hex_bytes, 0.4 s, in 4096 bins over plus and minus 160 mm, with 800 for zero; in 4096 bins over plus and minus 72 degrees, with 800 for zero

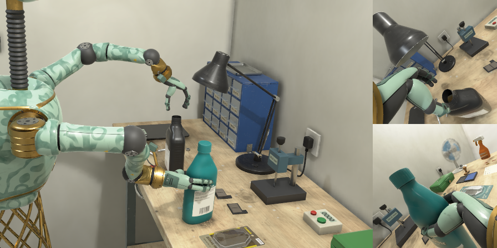R 72 586 1174, 71 20 68, 68 7 -73, 56, tips 11 10 105, 17 79 107, 3 77 107. L -7 466 1474, 1 100 1, -86 1 -51, 55, tips 13 -6 105, 18 -73 105, 3 -74 106. Camera 726, 2 34 94, 100 -6 0

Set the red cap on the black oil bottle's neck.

7E68057FA8008008007F680080080080080080080080080080E80A8DA8008008004E380280D800800800800800800800
